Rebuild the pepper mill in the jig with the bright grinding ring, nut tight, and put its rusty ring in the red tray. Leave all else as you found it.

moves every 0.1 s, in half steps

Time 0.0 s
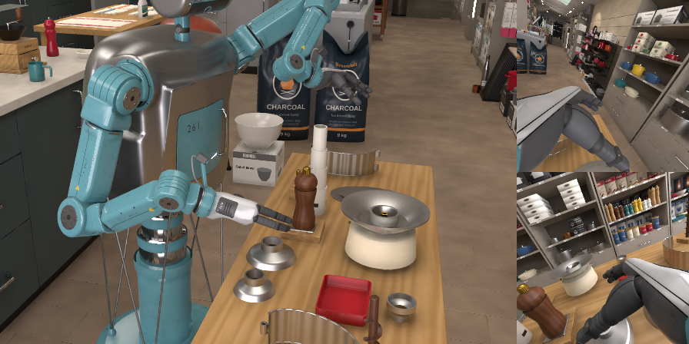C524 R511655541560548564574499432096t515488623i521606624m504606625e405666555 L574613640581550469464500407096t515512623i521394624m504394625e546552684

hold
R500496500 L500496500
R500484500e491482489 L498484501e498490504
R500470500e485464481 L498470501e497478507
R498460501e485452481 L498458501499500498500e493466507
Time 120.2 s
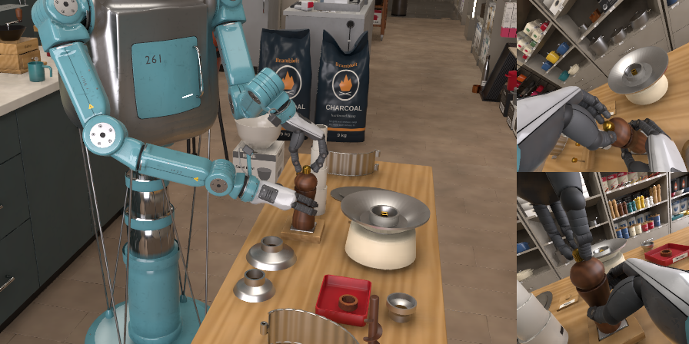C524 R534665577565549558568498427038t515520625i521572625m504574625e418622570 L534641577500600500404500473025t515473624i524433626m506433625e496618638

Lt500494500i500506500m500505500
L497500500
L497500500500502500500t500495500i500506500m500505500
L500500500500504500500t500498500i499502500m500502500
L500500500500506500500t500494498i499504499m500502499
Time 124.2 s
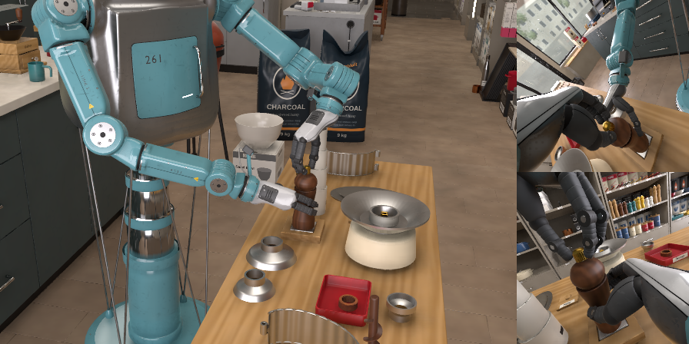C524 R534665577565549558568498427038t515521624i521572625m504574625e418622570 L534640577501600500556499583025t515474624i524433626m506434625e535600662

L500500500499398502500
L499502502500398500500
L498500499500400500500t500499500
L498500499498400499500e457544498
L500500500498398499500
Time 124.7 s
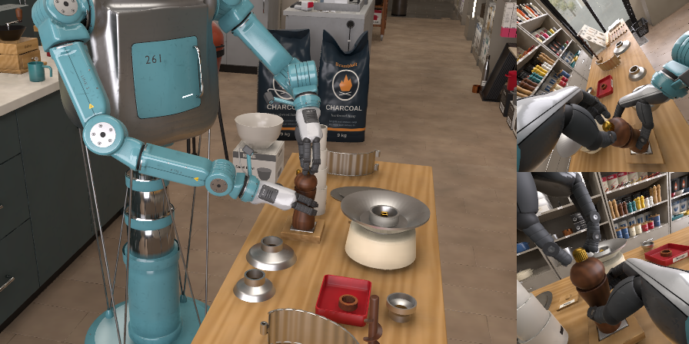C524 R534665577565549558568498427038t515521624i521572625m504574625e418622570 L534641577501600500466500594025t515473624i524433626m506434625e529609671

L500500500500396500500m500499500
L501500498500396500500
L500502500500398500500
L499502502503398500500
L497502500503400500500
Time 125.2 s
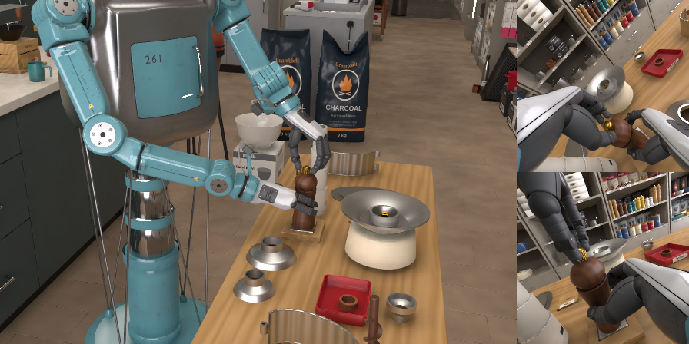C524 R534665577565549558568498427038t515521624i521572625m504574625e418622570 L534640577500600499404500527025t515473624i524433626m506433625e514618656

L498502499503408500500
L500500497501418498500e424496419
L498500499503436500500e408498429
L493504502504466501500
hold
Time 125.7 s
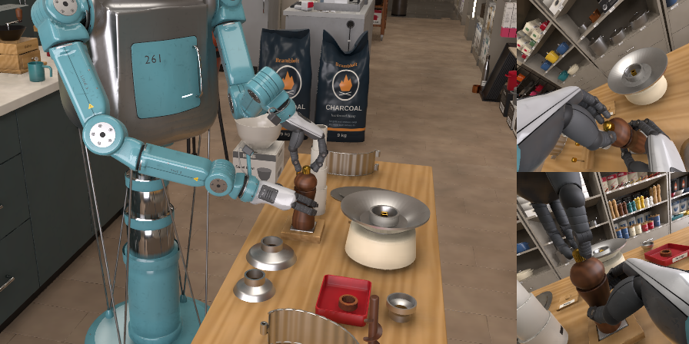C524 R534665577565549558568498427038t515521624i521572625m504574625e418622570 L534640577500600500404500472025t515473624i524433626m506433625e496617638

hold
hold
hold
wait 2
L498502499
hold
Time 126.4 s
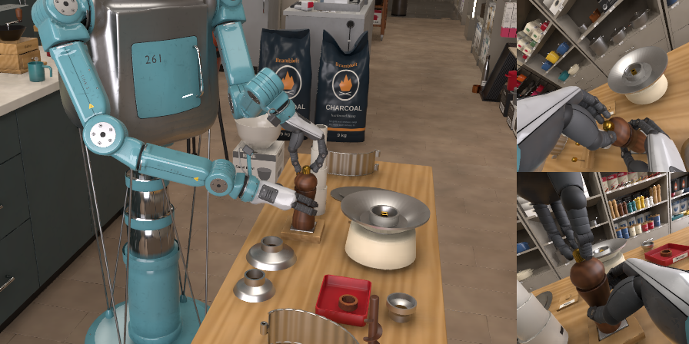C524 R534665577565549558568498427038t515521624i521572625m504574625e418622570 L534641577500600500404500473025t515473624i524433626m506433625e496617638

hold
L502500501t500499500i500502500m500502500
L503500503500502500500t500495500i500506500m500505500
hold
L502500501500502500500t500496500i500506500m500505500
L502500501500504500500i500504500m500505500e512502508
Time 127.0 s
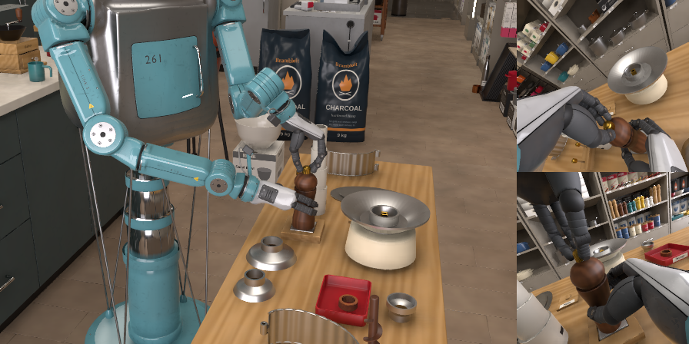C524 R534665577565549558568498427038t515521624i521572625m504574625e418622570 L534641578500600500403500474016t515469624i524439626m506438625e496618638

L502500501500508500500t500496499i499502499m500502499e518502510
L500500500500514500500t501489497i499505498m500504498e521502515
L500500500500524500500t502482494i498507497m500506497
L501500498499552502500t501482494i499508497m500506497
L502500501499582502500t501482494i498510497m500507497e542516570
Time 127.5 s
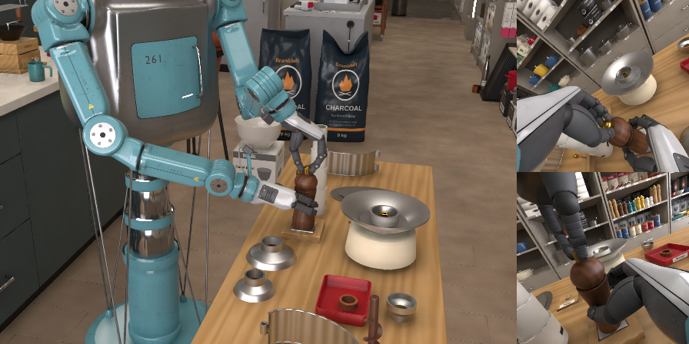C524 R534665577565549558568498427038t516521624i521572625m504574625e418622570 L534641577500600500400500496010t516466624i524440625m506441624e502619644

L502500501500598500500
L500500500500602500500e569496582
L500500500500602500500
L500500500499602502500
L500500500500600503500
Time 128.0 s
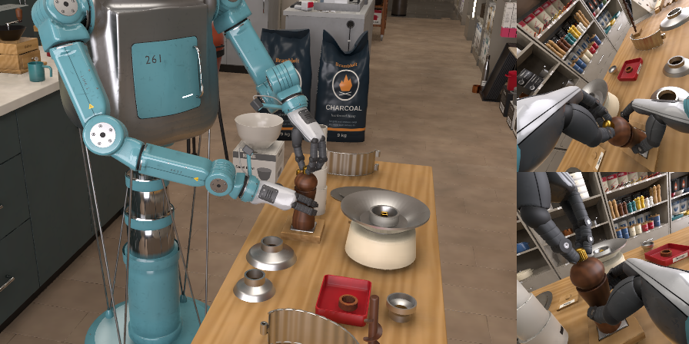C524 R534665577565549558568498427038t515521624i521572625m504574625e418622570 L534641578501600500437500578010t516466624i524441625m506442624e518618665

L500500500500600503500
L500500500499602502500
L500500500499602502500
L500500500500600503500
L500500500500600503500
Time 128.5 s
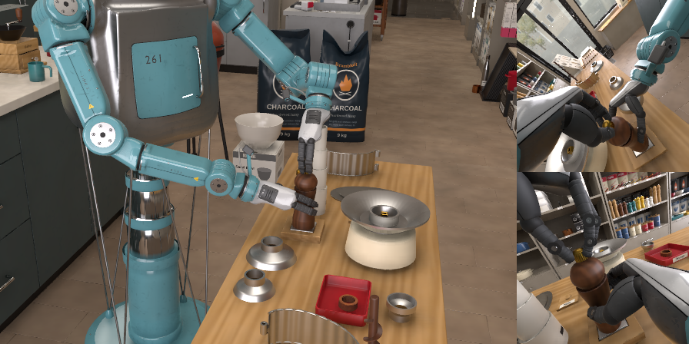C524 R534665577565549558568498427038t515521624i521572625m504574625e418622570 L534641578501600501525499597010t516466624i524441625m506442624e532607669

L500500500500600500500
L500500500500602500500
L500500500500602500500
L500500500500600500500
L500500500500600500500
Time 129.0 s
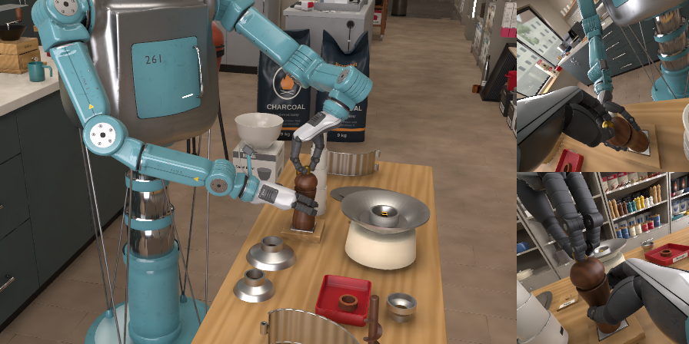C524 R534665577565549558568498427038t515521624i521572625m504574625e418622570 L534641577500600500593500537010t516466624i524441625m506442624e534595649

L500498500500594500500t500483494
L500498500501558498500
L500498500501520498500
Rt500520495m500493499
hold
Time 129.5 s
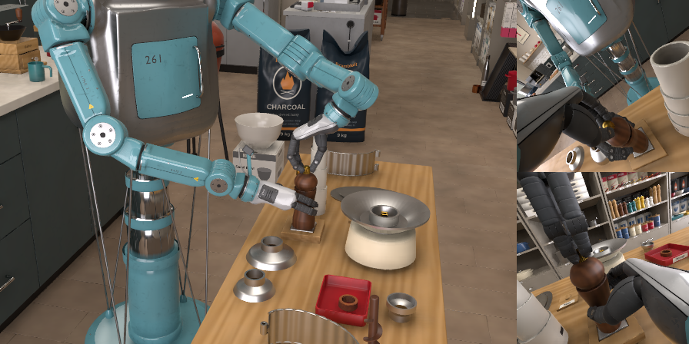C524 R534665577565549558568498427038t515521624i521572625m504574625e418622570 L534641578499600500600501493010t515466624i523441625m506441624e531587635

hold
hold
L502498501
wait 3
Lt500491497i499505498m500504498
L500498500500498500500t500501500i500501500m500501500
L500498500500490500500i500499500m500499500
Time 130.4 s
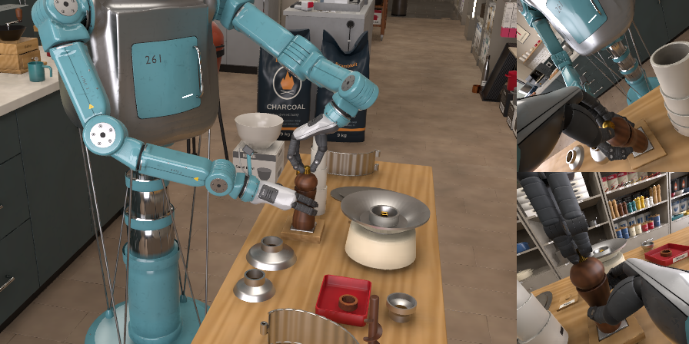C524 R534665577565549558568498427038t515521624i521573625m504574626e418622570 L535641578500600500600500494011t515467624i524440625m506441624e531588635

L500498500500478500500t500501500i500498500m500498500
L502500501500446500500t500501500i500498500m500497500
L502500501500416500500t500502500i500497500m500497500e526544590
L500500503500402500500t500505500i500494500m500495500
L499500502500398500500t500504500
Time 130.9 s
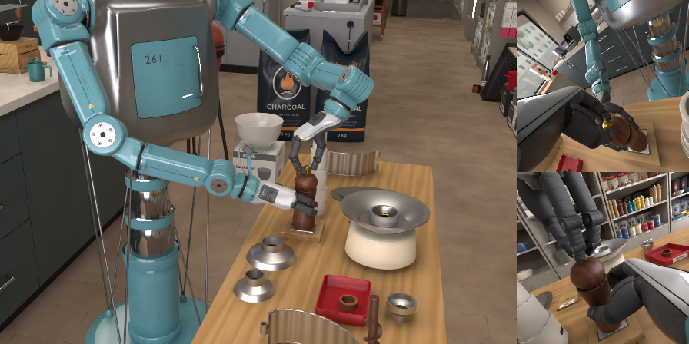C524 R534665577565549558568498427038t515521624i521573625m504574626e418622570 L535641578500600501588499548019t515470624i524436626m506437625e535596652

L500500500499398502500i500497500m500497500
L500500500497398500500
L499502502497398500500
L497500500499400502500
L498500499499400502500e468538520
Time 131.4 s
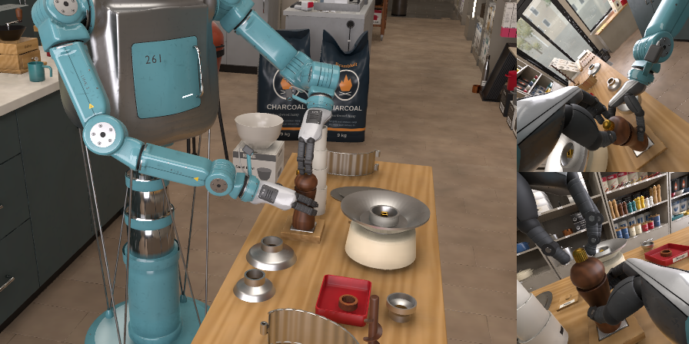C524 R534665577565549558568498427038t515521624i521573625m504575626e418622570 L535641578500600501512499599024t515473624i524433626m506434625e533605671

L500500497500398500500
L498500499500398500500
L500500500500398500500
L500502500500398500500
L500502500501398498500
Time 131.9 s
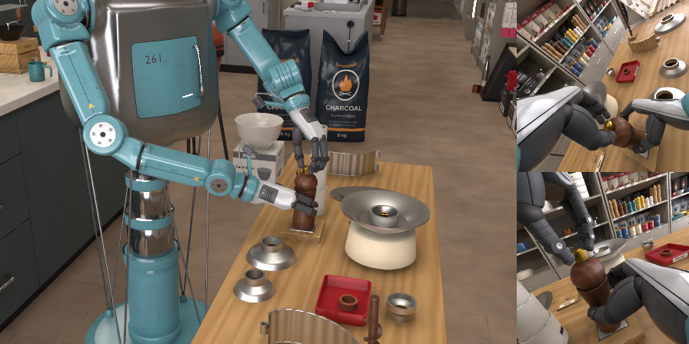C524 R534665577565549558568498427038t515521624i521573625m504575626e418621570 L535640578499600499427500568024t515473624i524433626m506434625e520616664

L500502500501398498500
L498500499503398500500
L498500499503402500500
L500500497501410498500e413496410
L497502500503438500500e414498432
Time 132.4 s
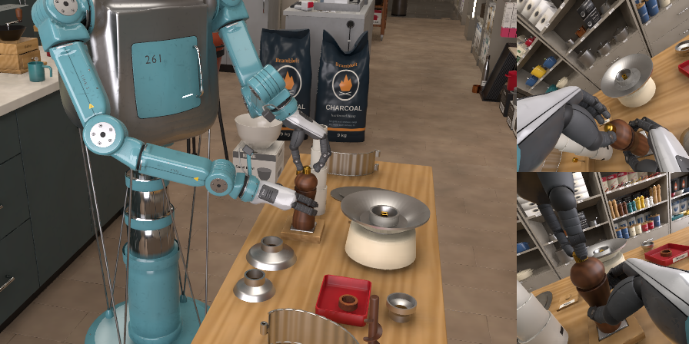C524 R534665577565549558568498427038t515521624i521573625m504575626e418622570 L536640577500600498401500484025t515474624i524433626m506434625e502618642

L493506502504474501500
L497502500503494500500
hold
hold
L497502500t500498500i500502500m500501500
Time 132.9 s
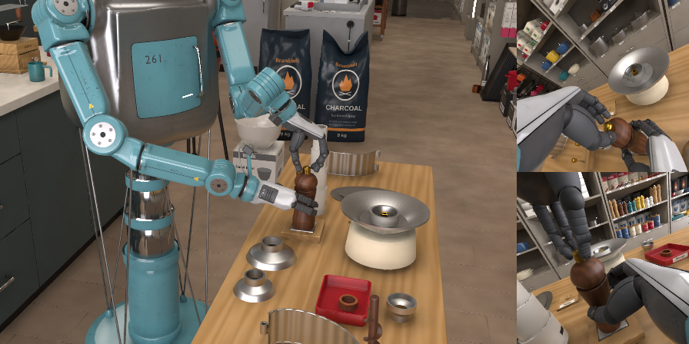C524 R534665577565549558568498427038t515521624i521573625m504575626e418622570 L535640578500600500404500472025t515473624i524433626m506434625e497617638

L497502500502504501500t500495500i500506500m500504500
Lt500495500
L498500499500504500500t500495500i500506500m500504500
L498500499500504500500t500496500m500504500e509500505
L500502500500506500500t500501500i500501500m500502501e516500509
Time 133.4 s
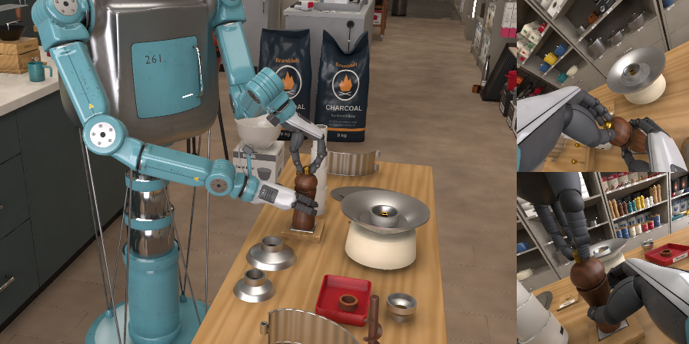C524 R534665577565549558568498427038t515521624i521573625m504575626e418622570 L534641577500600500403500475014t515468624i524439626m506439625e497618639

L500502500500512500500t501495498i499504498m500501499e522502514
L500500500500524500500t501490497i499506498m500502498e535502524
L500500500500554500500t501486496i499507498m500504498e549506550
L500500500500584500500m500504498
L502500501500598500500t501487495i499507497m500505498
